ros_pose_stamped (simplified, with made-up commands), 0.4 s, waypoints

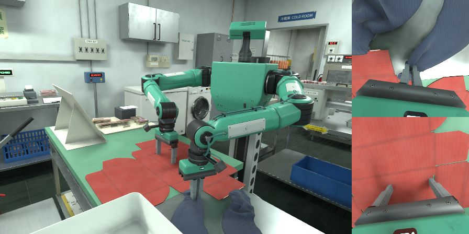R 640 -51 15, 0 0 -100, -16 -99 0, 100. L 771 211 15, 0 -1 -100, 90 -43 0, 8. Base. Camera 1260 537 427, -73 -63 -26, -66 75 4
right_pose: {position: {x: 0.6402, y: -0.0509, z: 0.0147}, orientation: {x: -0.997, y: 0.082, z: -0.002, w: 0.000}}
right_gripper: {position: 0.1001}
left_pose: {position: {x: 0.7711, y: 0.2107, z: 0.0146}, orientation: {x: 0.846, y: 0.533, z: -0.001, w: 0.003}}
left_gripper: {position: 0.0077}
base: {forward: 0.0000, left: 0.0000, turn_left: 0.000}

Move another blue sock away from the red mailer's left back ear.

right_pose: {position: {x: 0.6396, y: -0.0517, z: -0.0022}, orientation: {x: -0.997, y: 0.082, z: 0.001, w: 0.002}}
right_gripper: {position: 0.1000}
left_pose: {position: {x: 0.7804, y: 0.2263, z: 0.0156}, orientation: {x: 0.849, y: 0.529, z: -0.002, w: -0.001}}
left_gripper: {position: 0.0028}
base: {forward: 0.0000, left: 0.0001, turn_left: 0.000}
